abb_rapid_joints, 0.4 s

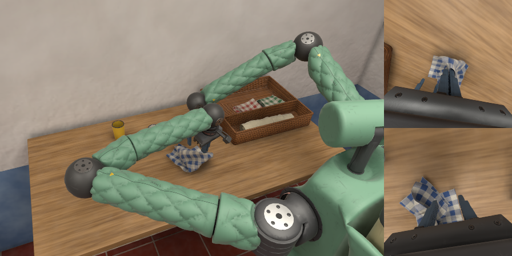R joints 115 11 -122 100 -66 61 76, 709 110 54, -3 1 -100, -2 -100 -1, 49. L joints 96 50 -91 134 85 -88 95, 582 140 117, 17 -1 -99, -19 98 -4, 2. Torso joints 537. Base. Camera -225 696 1019, 67 -40 -63, -49 -87 4
T_ROB_R: MoveAbsJ [114.9,11.5,-122.1,100.2,-65.8,60.9,76.1], vmax, fine, tool0;
T_ROB_R: g_MoveTo 48.6;
T_ROB_L: MoveAbsJ [96.0,49.8,-91.0,133.8,84.9,-88.3,95.2], vmax, fine, tool0;
T_ROB_L: g_MoveTo 1.9;
Set_torso [537.1];
Set_base [0.0,0.0,0.0];

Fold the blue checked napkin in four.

T_ROB_R: MoveAbsJ [114.2,11.7,-122.9,100.6,-67.8,58.8,76.8], vmax, fine, tool0;
T_ROB_R: g_MoveTo 47.1;
T_ROB_L: MoveAbsJ [96.0,49.8,-91.0,133.8,84.9,-88.3,95.3], vmax, fine, tool0;
T_ROB_L: g_MoveTo 0.9;
